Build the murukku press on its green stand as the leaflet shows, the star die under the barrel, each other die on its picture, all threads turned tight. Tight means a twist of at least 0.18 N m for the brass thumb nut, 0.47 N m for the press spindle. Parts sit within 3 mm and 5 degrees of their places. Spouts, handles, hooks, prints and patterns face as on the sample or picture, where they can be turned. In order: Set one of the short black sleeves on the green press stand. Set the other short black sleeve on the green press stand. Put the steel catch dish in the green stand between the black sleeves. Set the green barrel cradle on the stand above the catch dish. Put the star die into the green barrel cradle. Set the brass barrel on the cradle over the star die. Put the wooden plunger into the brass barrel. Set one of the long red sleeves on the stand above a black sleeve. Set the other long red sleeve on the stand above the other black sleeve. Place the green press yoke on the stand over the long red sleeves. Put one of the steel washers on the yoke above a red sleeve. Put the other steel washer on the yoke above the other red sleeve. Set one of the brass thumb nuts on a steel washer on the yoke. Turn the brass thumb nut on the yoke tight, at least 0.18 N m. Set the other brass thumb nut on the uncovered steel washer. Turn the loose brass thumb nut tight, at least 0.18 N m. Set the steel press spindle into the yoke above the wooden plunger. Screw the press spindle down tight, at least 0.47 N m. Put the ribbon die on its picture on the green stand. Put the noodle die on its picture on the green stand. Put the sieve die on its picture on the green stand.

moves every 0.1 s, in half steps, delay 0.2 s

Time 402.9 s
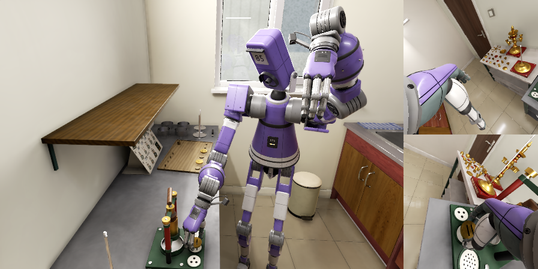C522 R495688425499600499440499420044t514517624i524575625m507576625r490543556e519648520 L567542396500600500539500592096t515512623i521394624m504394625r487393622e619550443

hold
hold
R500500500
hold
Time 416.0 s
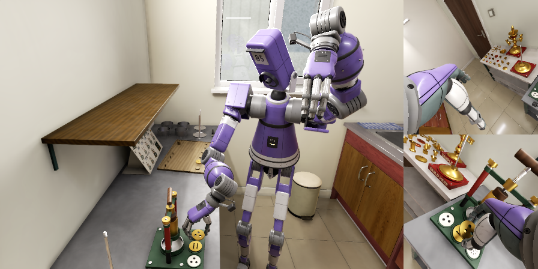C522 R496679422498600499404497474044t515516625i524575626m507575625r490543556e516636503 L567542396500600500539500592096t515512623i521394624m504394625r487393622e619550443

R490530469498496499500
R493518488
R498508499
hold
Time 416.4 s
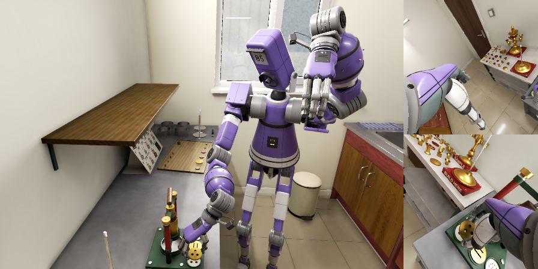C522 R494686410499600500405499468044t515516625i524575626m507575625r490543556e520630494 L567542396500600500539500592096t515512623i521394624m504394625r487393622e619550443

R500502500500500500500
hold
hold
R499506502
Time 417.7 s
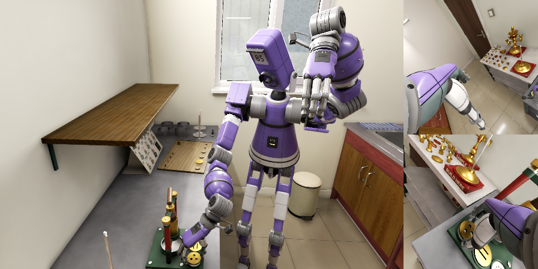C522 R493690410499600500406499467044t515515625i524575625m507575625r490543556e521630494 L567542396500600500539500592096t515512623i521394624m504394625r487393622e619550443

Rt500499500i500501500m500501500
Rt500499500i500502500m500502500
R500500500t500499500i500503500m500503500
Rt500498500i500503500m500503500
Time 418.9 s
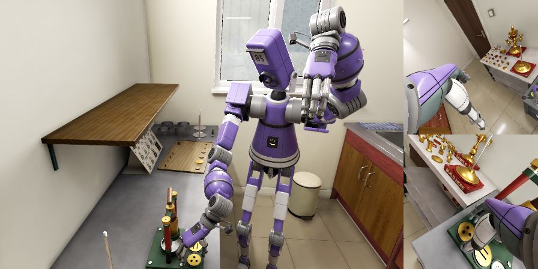C522 R493690410499600500406499467060t515509625i524584625m507584625r490540566e521630494 L567542396500600500539500592096t515512623i521394624m504394625r487393622e619550443

R501486503
R503472507500502500500
R510464521498504499500
R520460542498506499500
R524460569499510497500
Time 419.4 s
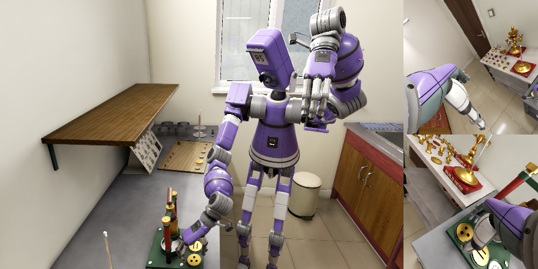C522 R494684413500600499405499469060t515509625i524584625m507584625r490540566e519632497 L567542396500600500539500592096t515512623i521394624m504394625r487393622e619550443

R521466591499514494500e469540571
R510484603500516493500
R498500607500516493500
R485514608500516493500
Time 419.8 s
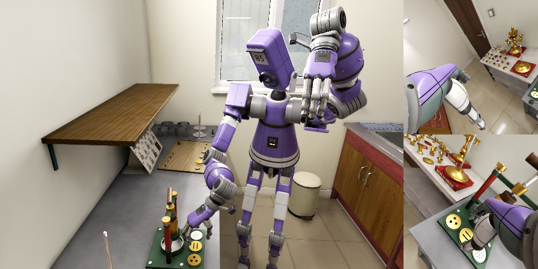C522 R499677431503600497403502477060t515509625i524584625m507584625r490540566e513641512 L567542396500600500539500592096t515512623i521394624m504394625r487393622e619550443

R476520607500518493500
R471524604500518493500
R468526601500518493500e477512591
R466522600500520493500
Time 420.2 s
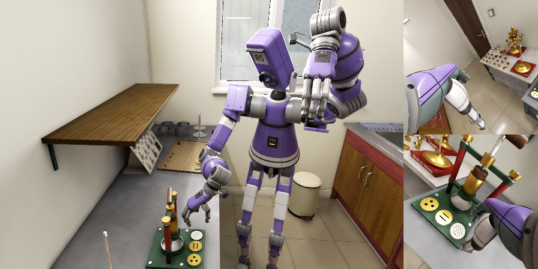C522 R495680451507600496401506488060t515509625i524584625m507584625r490540566e509648533 L567542396500600500539500592096t515512623i521394624m504394625r487393622e619550443

R465518602500520493500
R465514602501520496500
R467510603501522496500
R471506604501524496500
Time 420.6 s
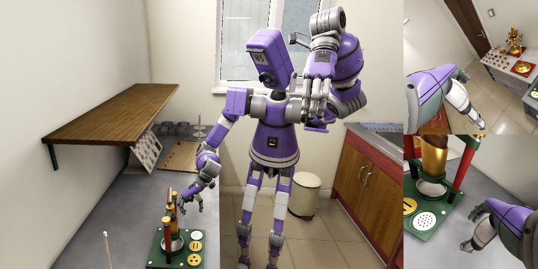C522 R488685474511599493401511503060t515509625i524584625m507584625r490540566e505648553 L567542396500600500539500592096t515512623i521394624m504394625r487393622e619550443

R475504606501526498500e500480589
R479502606503526499500
R482500606503526499500
R482500606503528499500
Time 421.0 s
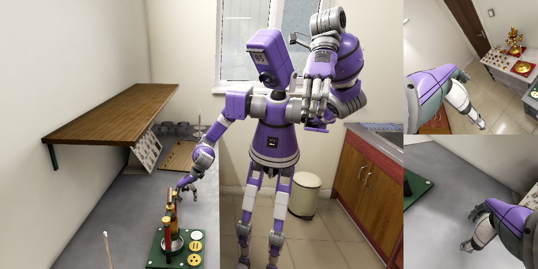C522 R481686500512599491404514524060t515509625i524584625m507584625r490540566e506644574 L567542396500600500539500592096t515512623i521394624m504394625r487393622e619550443

R480500605503530499500
R474502603504532498500
R466502605506532499500e525474560
R465500602506532499500e525474553
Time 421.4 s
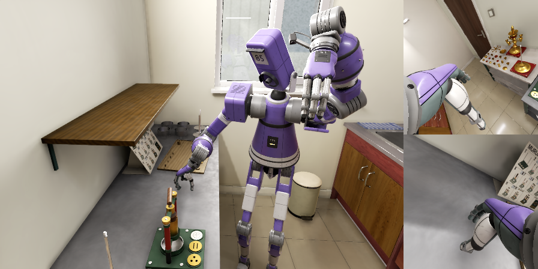C522 R476686524511599490412514545060t515509625i524584625m507584625r490540566e513640590 L567542396500600500539500592096t515512623i521394624m504394625r487393622e619550443

R471500604506532499500e531478547
R485498605507534500500
R501496607507536500500
R519492602508536503500
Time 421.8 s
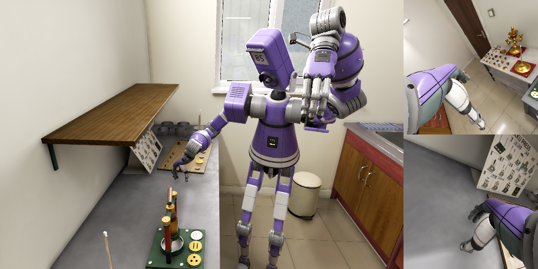C522 R471686544510599491424513564060t515509625i524584625m507584625r490540566e520635601 L567542396500600500539500592096t515512623i521394624m504394625r487393622e618550443

R534492600507534504500e566478542
R547492599507534504500e574476540
R553492596508534503500e579476534
R558492590509534504500e579476526
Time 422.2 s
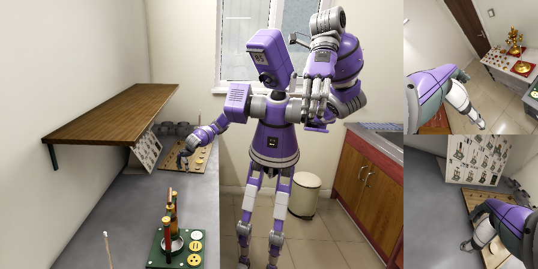C522 R476684567505600493444509582060t515509625i524584625m507584625r490540566e535630611 L567542396500600500539500592096t515512623i521394624m504394625r487393622e618550443

R562492587509534504500e581472526
R561496582508530503500e569460527
R558498575508528503500e544442532
R544504553506520502500e517444528
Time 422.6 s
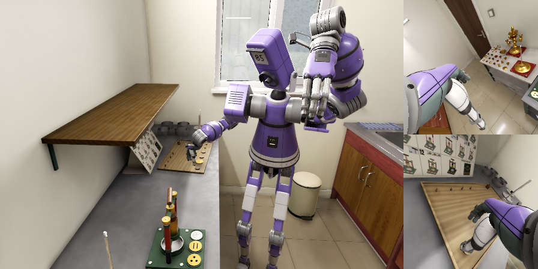C522 R488682587501600498466503594060t515509625i524584625m507584625r490540566e552623617 L567542396500600500539500592096t515512623i521394624m504394625r487393622e618550443

R529508536504512501500e505458521
R513506516502506501500e499476512
Re499492504
R500500500
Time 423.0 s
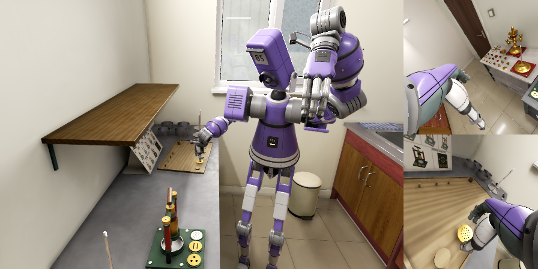C522 R497683598500600502479498598060t515509625i524584625m507584625r490540566e555614621 L567542396500600500539500592096t515512623i521394624m504394625r487393622e618550443

hold
R500502500
R500510500
R500522500
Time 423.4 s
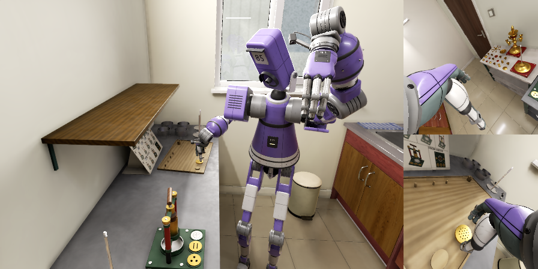C522 R497683598499600501479499598060t515509625i524584625m507584625r490540566e555614621 L567542396500600500539500592096t515512623i521394624m504394625r487393622e619550443

R500528500
R500528500
R500522500
R500514500
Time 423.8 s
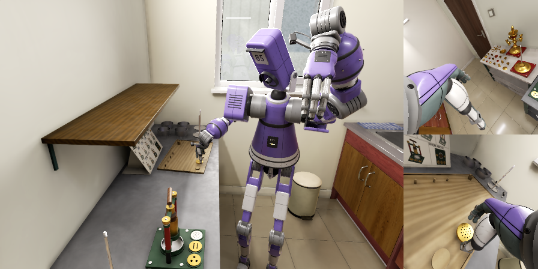C522 R497688598500600501479499598060t515509625i524584625m507584625r490540566e555616620 L567542396500600500539500592096t515512623i521394624m504394625r487393622e619550443

R500508500
hold
hold
Rt500501500i500497500m500497500
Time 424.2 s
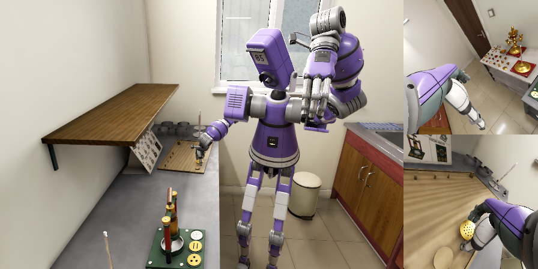C522 R497691598500600501479498598060t515509625i524584625m507584625r490540566e555618619 L567542396500600500539500592096t515512623i521394624m504394625r487393622e619550443

Rt500504500i500495500m500495500
Ri500495500m500495500
Ri500495500m500495500
Rt500503500i500495500m500495500
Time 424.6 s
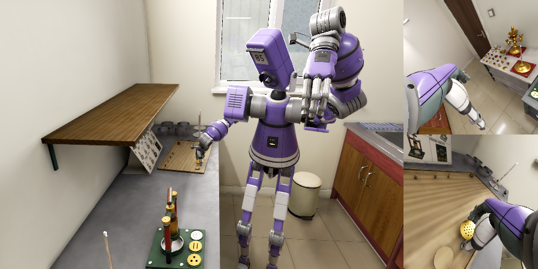C522 R497691598499600501479499598052t515512625i524580625m507579625r490540566e555618619 L567542396500600500539500592096t515512623i521394624m504394625r487393622e619550443

Rt500504500i500495500m500495500
Rt500504500i500495500m500495500
Rt500501500i500499500m500499500
Rt500506499i499498499m500498499r500500499
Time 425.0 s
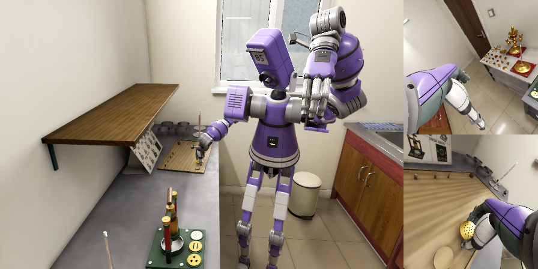C522 R497691598499600501479499598046t515513625i524575626m507574626r490540566e555617619 L567542396500600500539500592096t515512623i521394624m504394625r487393622e619550443

Rt501511498i499496499m500497498r500500497
Rt501512498i499495499m500495498
Rr500500497
Rt500512499i499493499m499494499r500500497
hold
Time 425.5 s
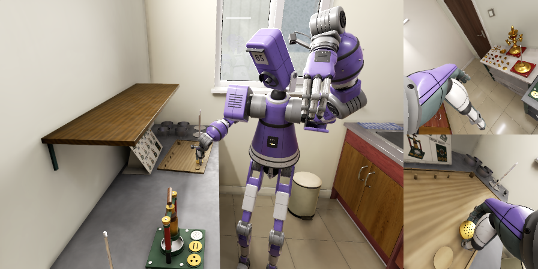C522 R497691598500600501479499598044t515515624i524575625m507574625r490540563e555618619 L567542396500600500539500592096t515512623i521394624m504394625r487393622e619550443

Rm500494499r500501497
R498498499
R497488498i500493499r500501497
R493478496500498500500
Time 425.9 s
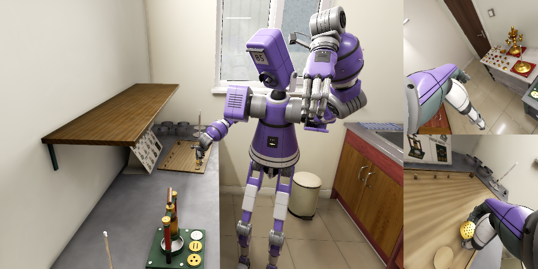C522 R497691597500600501479499598044t515515625i523575625m506574625r490541559e555618619 L567542396500600500539500592096t515512623i521394624m504394625r487393622e619550443

R481476485499494497500e473496504
R463476468498488496500r500501498e453502502
R445480449498480496500e437512496
R435484435498474496500e422520486
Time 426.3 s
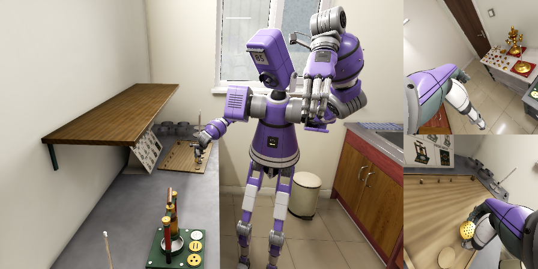C522 R492686594501600501474500597044t515515625i524574625m506574625r490542557e549617620 L567542396500600500539500592096t515512623i521394624m504394625r487393622e618550443

R436488426496472495500e415520479
R440492417496470495500e414520474
R451498407497466498500e419520467
R467506406497464498500e430518465
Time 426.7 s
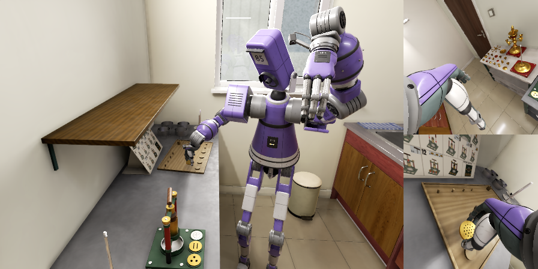C522 R477683575505600499451503587044t515515625i524574625m506574625r490543555e531622616 L567542396500600500539500592096t515512623i521394624m504394625r487393622e619550443

R484510402496464499500e437518460
R497514397496464502500e443520459
R510514399496464502500e450520457
R515512402496464502500e456522454
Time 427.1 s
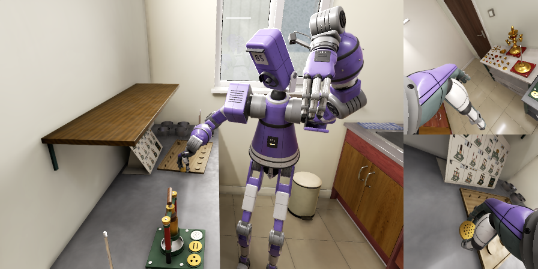C522 R474686555505600499432505573044t515515625i524574625m506574625r490543555e516626607 L567542396500600500539500592096t515512623i521394624m504394625r487393622e619550443

R514508401494464501500t502512498e459522450
R512502400496464499500e457520445
R512494400496466499500e458518441
R510492399497464501500
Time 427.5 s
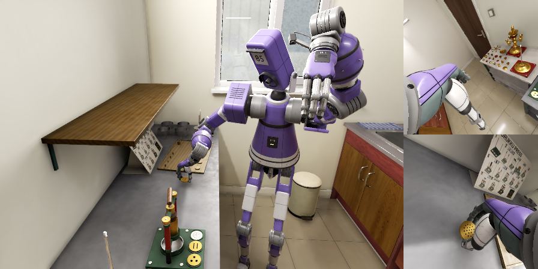C522 R478687530505600498413505549044t515515624i524574625m506574625r490543555e506631596 L567542396500600500539500592096t515512623i521394624m504394625r487393622e619550443

R511492397497464501500
R513494395497464501500
R516496397497466501500
R520492398496468502500
